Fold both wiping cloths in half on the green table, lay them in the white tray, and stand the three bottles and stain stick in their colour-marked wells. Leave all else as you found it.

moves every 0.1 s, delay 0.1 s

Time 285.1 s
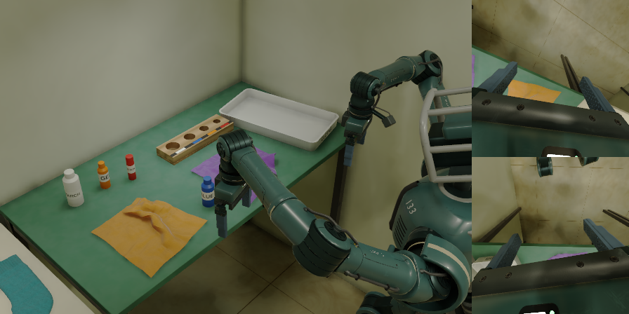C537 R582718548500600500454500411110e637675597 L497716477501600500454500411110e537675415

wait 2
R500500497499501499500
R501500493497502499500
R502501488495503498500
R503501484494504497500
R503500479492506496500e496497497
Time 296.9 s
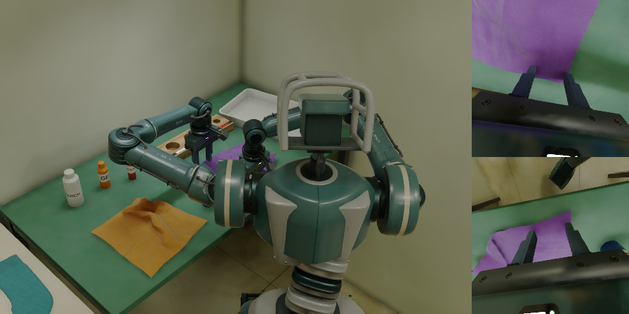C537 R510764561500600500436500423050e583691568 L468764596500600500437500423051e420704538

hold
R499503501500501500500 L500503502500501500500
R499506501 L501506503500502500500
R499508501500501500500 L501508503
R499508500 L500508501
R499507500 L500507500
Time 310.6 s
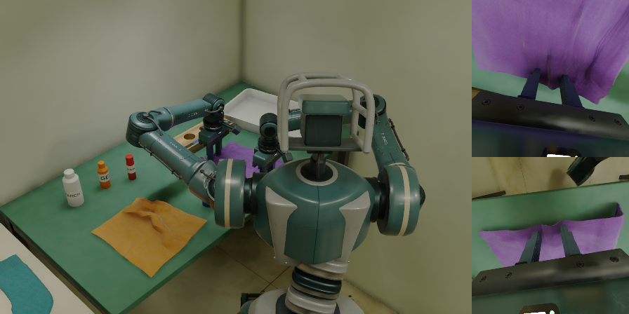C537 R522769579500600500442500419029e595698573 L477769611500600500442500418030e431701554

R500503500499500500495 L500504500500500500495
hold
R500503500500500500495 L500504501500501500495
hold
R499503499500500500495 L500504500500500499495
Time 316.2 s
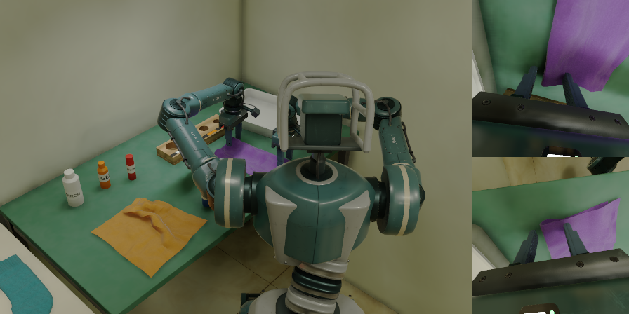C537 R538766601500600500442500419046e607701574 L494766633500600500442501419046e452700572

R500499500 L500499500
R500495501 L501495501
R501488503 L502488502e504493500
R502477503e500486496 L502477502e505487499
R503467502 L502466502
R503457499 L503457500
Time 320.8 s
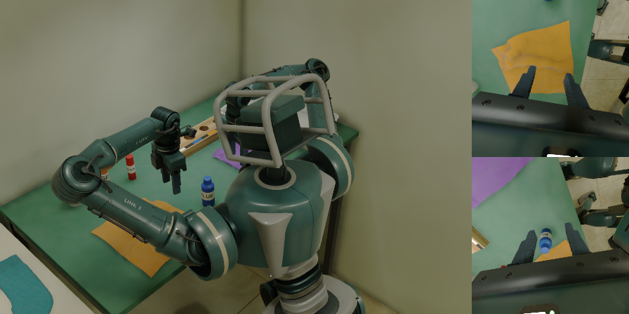C537 R493730555500600501562500421050e547685605 L449730520500600501561501421050e414671453

B502513573
B501512567
B501511561
B502510555
B502509548
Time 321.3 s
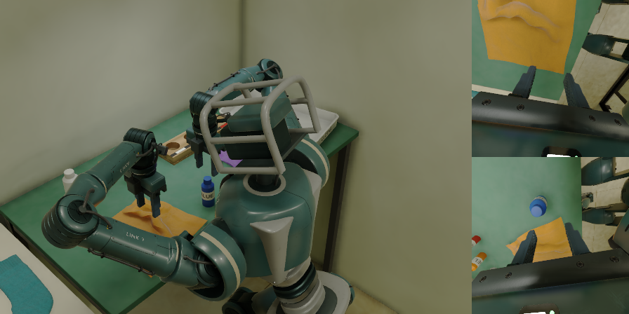C537 R474730541500600501578500438050e514685603 L438730497500600501578501438050e420671424

B501507539
B501506530
B501504522
B501502513
hold
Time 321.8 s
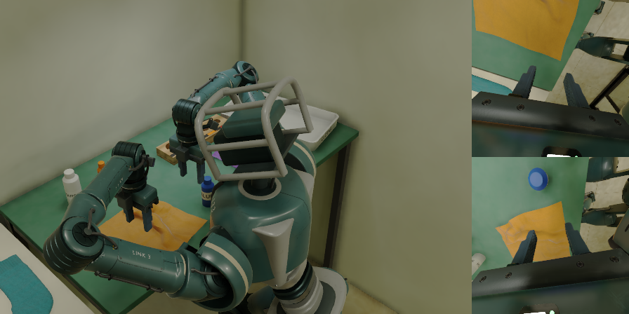C537 R466730534500600501584500446050e500685600 L435730487500600501584500446050e425671412

hold
hold
hold
R500506500 L500506500
R500513500 L500513500
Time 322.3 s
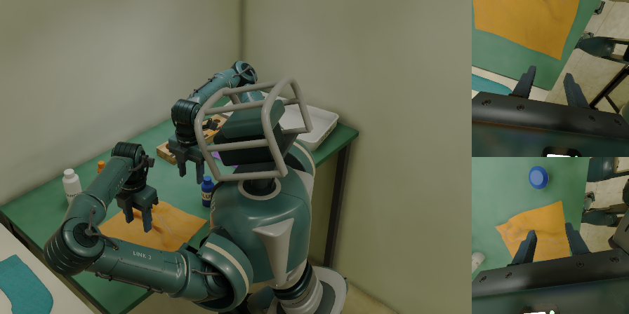C537 R466731534500600501584500446050e500685600 L436731487500600501584501446050e424671413

R499524499 L501524501
R499531499 L501531501
R499535498 L501536501
R499536499 L500536501e492507508
R498536499 L501536501
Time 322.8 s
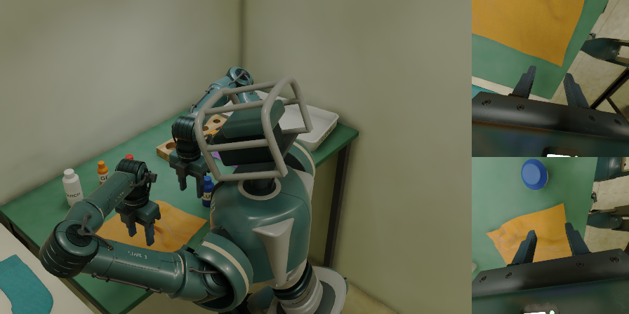C537 R465746534500600501584500446050e496692602 L436746487500600500584500446050e420676416

R498536499e493514502 L501535501
R499535498e493514502 L501536501500499500500
R499534499e493515501 L500534501
R499527499 L501527501
R499518499 L501518501
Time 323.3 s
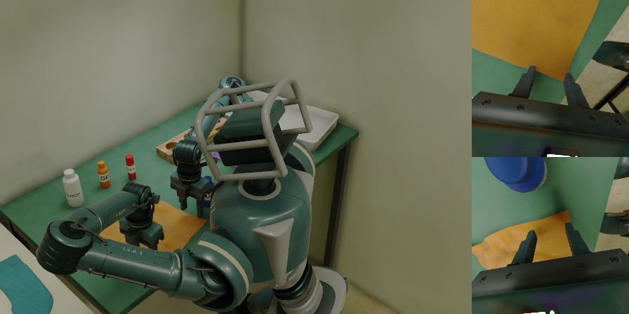C537 R465764533500600500584500446050e492700602 L436764488500600500585500447050e416681421

R500508499 L500509500500500500500
hold
L500500500
R500500500
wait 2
R499501500 L499501500
R498504500 L497503499
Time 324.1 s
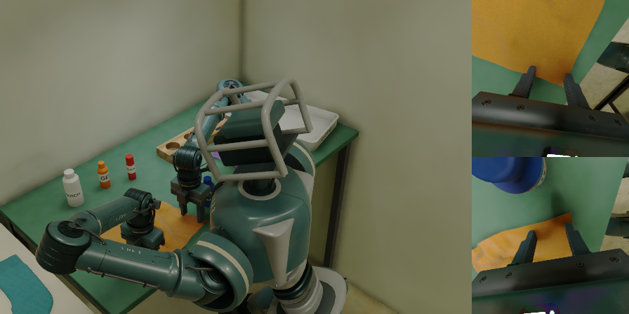C537 R465766533500600500584500446050e492701602 L436766488500600500585500447050e415682422

R498506500 L497506499
R498507500 L498507500
R499507500 L499506500
R500505500 L500504500
R500503500 L500504499
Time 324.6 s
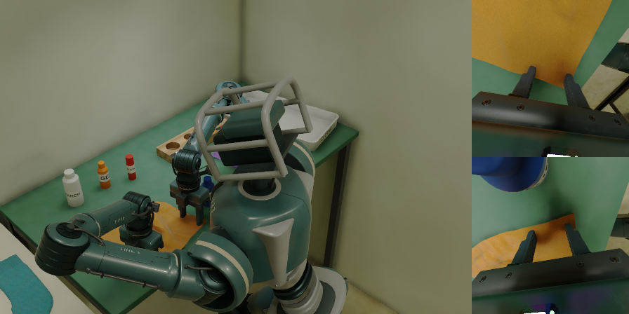C537 R464769533500600500584500446050e491703602 L435769488500600500585500447050e414683423

R500503500 L500503500
L500504500
hold
hold
R500503500500500500495 L500504500500500500495
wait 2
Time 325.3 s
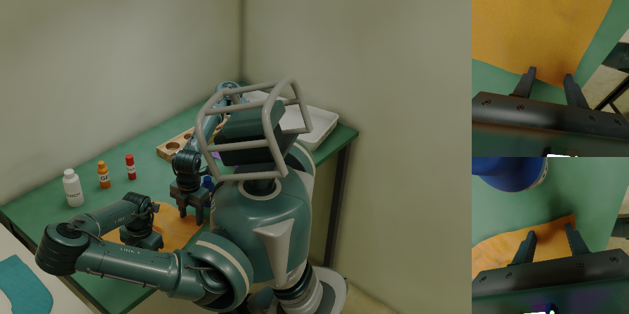C537 R464769533500600500585500447046e491703602 L435769488500600500585500447045e414683423

R499503500500500500495 L500504500500500500495
hold
R499503501500500500495 L499504500500500500495
hold
R500503501500500500495 L499504500500500500495
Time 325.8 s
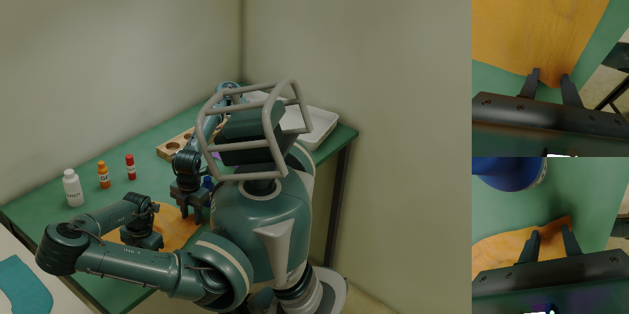C537 R464769533500600500585500447037e491703602 L436769488500600500585500447036e414683423

hold
R500503501500500500495 L499504500500500500495
hold
R499503501500500500495 L500504500500500500495
hold
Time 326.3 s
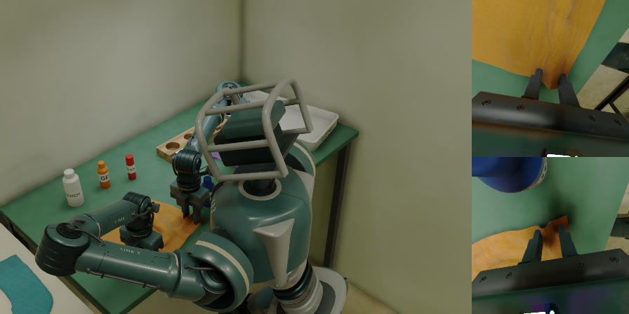C537 R464769533500600500585500447023e491703602 L435769488500600500585500447023e414683423

R500503501500500500495 L500504499500500500495
hold
R500503500501500500495 L499504500500500500495
hold
R499503501500500500496 L499504500500500500496
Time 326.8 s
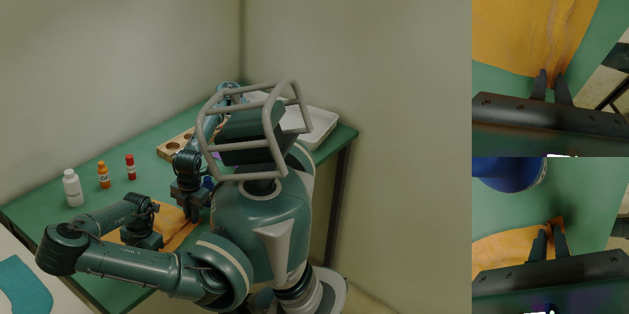C537 R464769533500600500585500447014e491703602 L436769488500600500585500447014e414683423

hold
R500503501500500500497 L499504500500500500497
hold
R501503500500500499497 L499504499500500500497
hold
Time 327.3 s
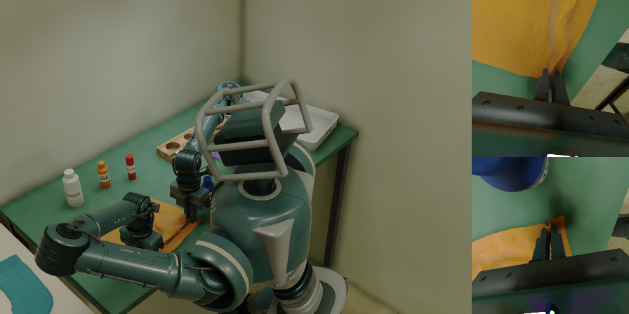C537 R464769533499600500585501447002e491703602 L436769488500600500585500447003e414684423

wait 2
L499504500
R502500500500500499505 L499501500
R502496500 L499496500
R501490500500500500500 L499491500
R500485499 L500486500
R500486500 L500487500
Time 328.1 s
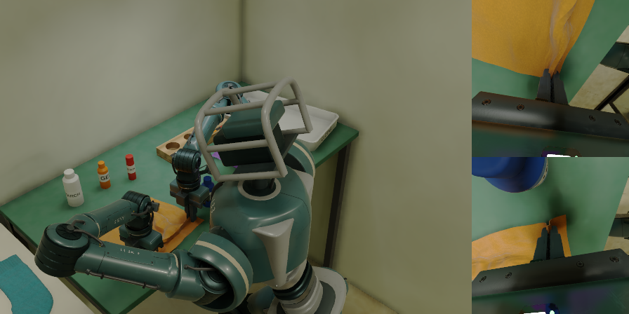C537 R464766533500600500585500447003e492701602 L435767488500600500584500447002e415682421

R500493500
hold
L500500500
hold
R498498501 L498497501
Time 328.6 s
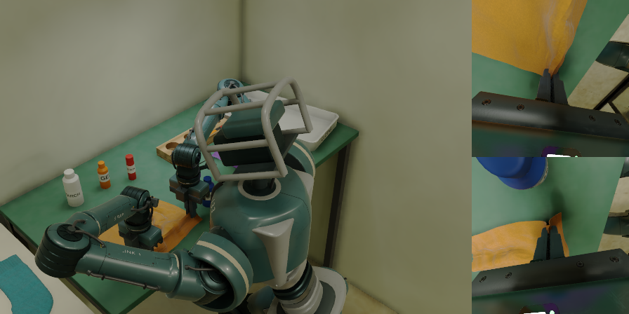C537 R464764533500600500585500447003e492700602 L435764488500600500585500447002e415682420

R495494503 L495493503
R490485507 L490486507
R483476511 L483476511
R477468515 L477468515e505490504
R472464518 L473463518
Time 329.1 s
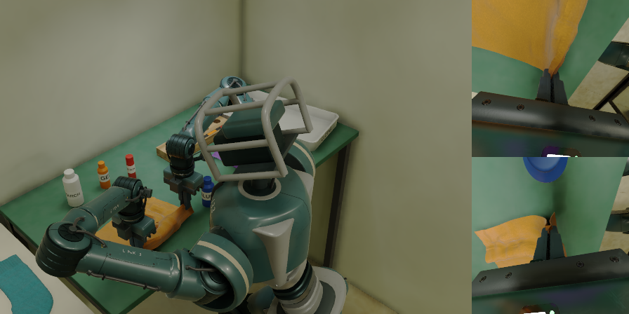C537 R457754537500600500585500447003e494697603 L429754492500600500585500447002e416680420

R469462520 L470463520
R468463521e500487495 L468463521
R467464521e497487493 L466465522
R466467522e493489491 L466466523500500501500
R464469523e490491490 L464468524
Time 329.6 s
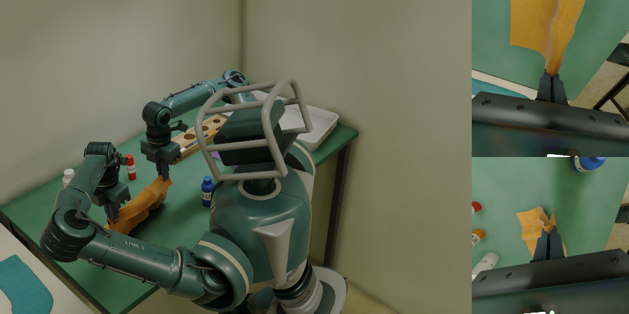C537 R441735548501600500585499447003e493691600 L412735503500600500584500446002e417676428

R463470523e488491488 L463470524
R462471524e485491485 L462471524
R462473524e483492483 L462473525
R463475524e482492481 L463475525500500501500
R465477522e482492479 L465477523
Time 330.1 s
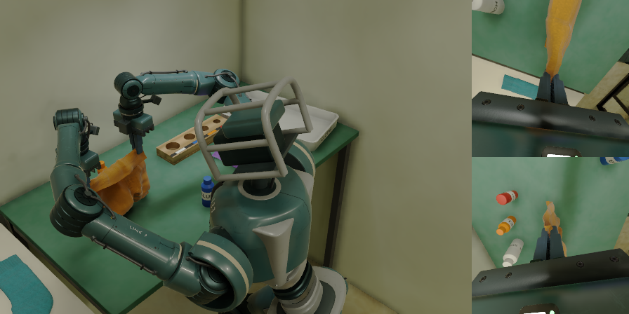C537 R421721560501600500585499447003e485687592 L393721515500600500584500446002e418676446

R472482518 L472481518
R481488512 L481487512
hold
R502502499e505494501 L502502498
R513510492e513494509 L512509491
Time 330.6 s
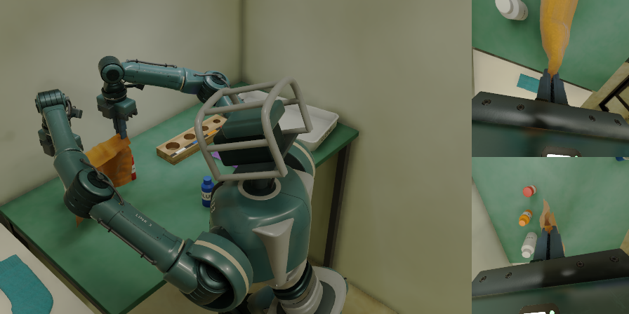C537 R413716565500600500585500447003e481685586 L385716520500600500584500446002e420677456

R522517486e517499516 L522516485
R528523482e518505520 L528523482
R530528480e517508519 L531528480
R531531479 L531531480
R531533480 L531534480
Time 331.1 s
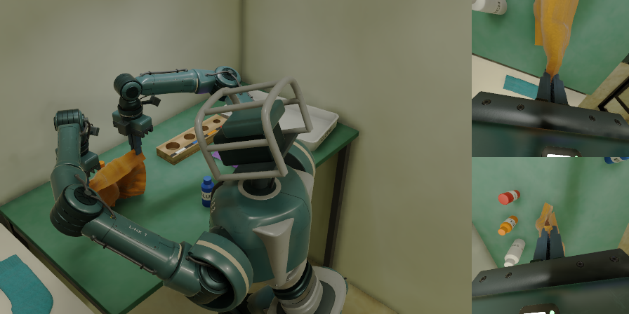C537 R427728556500600500585500447003e490687595 L399728511499600500584501446002e417676439

R530534480 L531535480e497503476
R530535480 L531535480e498503478
R530533481 L530533481e499503481
R528531482e505514509 L528531482
R527529483 L527528482
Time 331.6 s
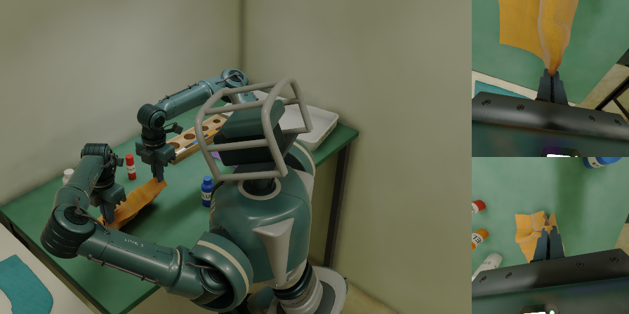C537 R443745546500600500585500447003e494692601 L414745502499600500584501446002e416678428

R526527483 L527527482
R526526483 L527526483
R526527483 L526526483
R526526483 L526526483
R526525483e495504499 L526525483e499502497
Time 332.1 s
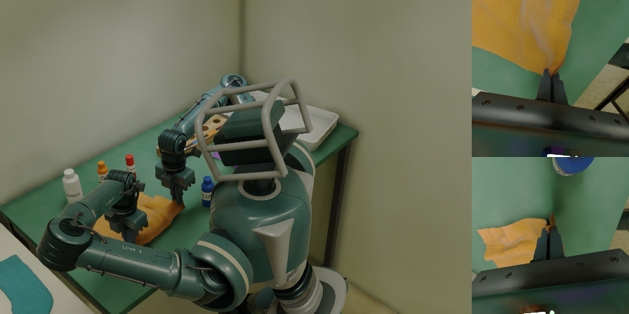C537 R456759537500600500585500447003e494697602 L428759493499600500584501446002e415681422

R522521485 L522521486e499501499
R516516490 L516516490e499501500
R509509494 L509510494500500499500
R504504498
hold
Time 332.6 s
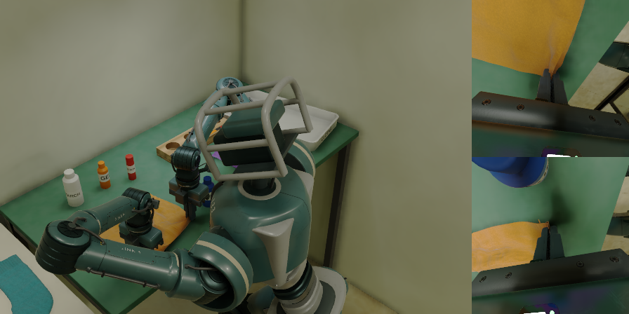C537 R464766533500600500585500447003e491699601 L435766488500600500584500446002e415682422

hold
hold
R499500500500501500540 L500500500500500500540
R500500500500501500540 L500500500500500500540
R500500500500500500540 L500500500500500500540
R500500500500499500533 L500500500500500500534
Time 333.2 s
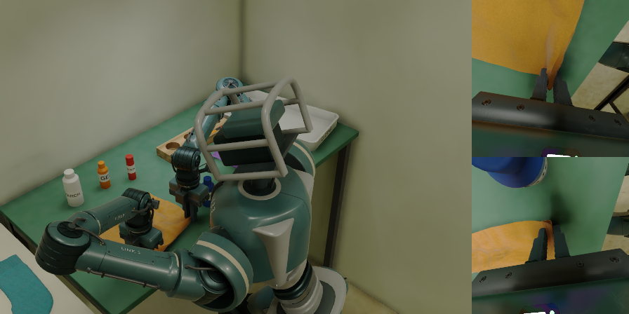C537 R464766533500600500584500446022e491699601 L435766488500600500584500446021e415682422

hold
hold
hold
hold
R500497500 L500497500
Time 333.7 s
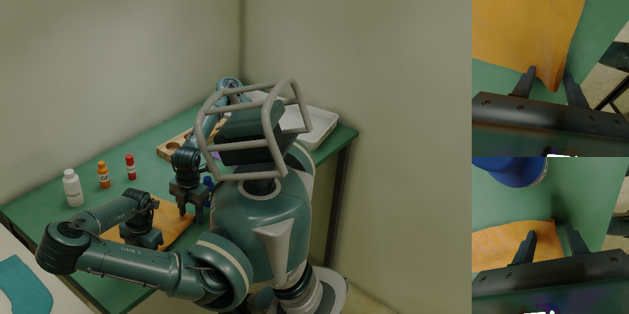C537 R464766533500600500585500447050e491699601 L435766488500600500584500446050e415682422

R500491500 L500491500
R495485503 L495485504
R487481509 L487481509
R477483515 L478483515
R471491520 L471491519
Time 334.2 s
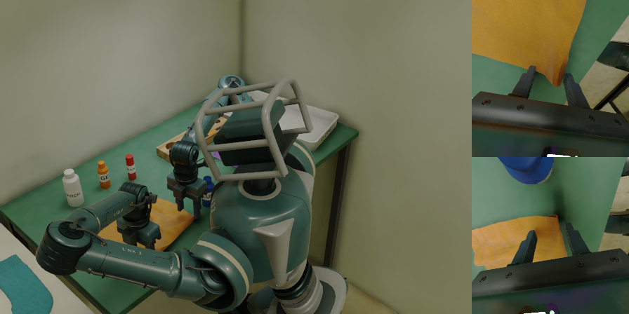C537 R460760535500600500585500447050e494697602 L432759490500600500584500446050e416681422

R470502520 L469503519e495504515
R473513518 L473513517
R481518512 L481517512
R491518505 L491517506
R498512501 L497512502
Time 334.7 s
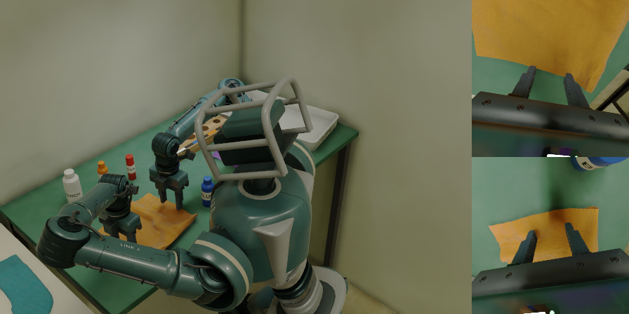C537 R447764543501600500585499447050e492702603 L419763499500600500584500446050e412684428

R500506500 L500506500
hold
hold
hold
R503501500500502500500 L501501502500502500500
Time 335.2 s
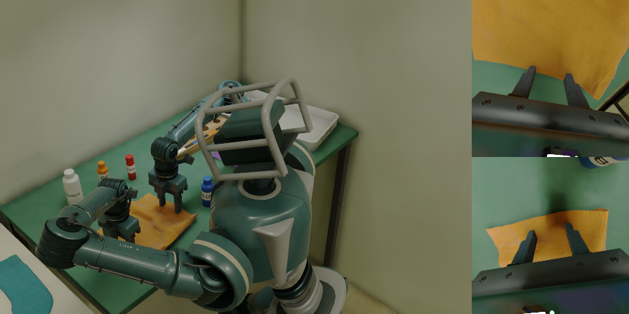C537 R447766543500600500585500447050e492702603 L419766499500600500584500446050e412685428

R509503501500505500500 L503504505500504500500
R510506502500505500500 L504507506500504500500
R506507502 L503508504
R502507500 L500507501500501500500
R501505499 L500505500
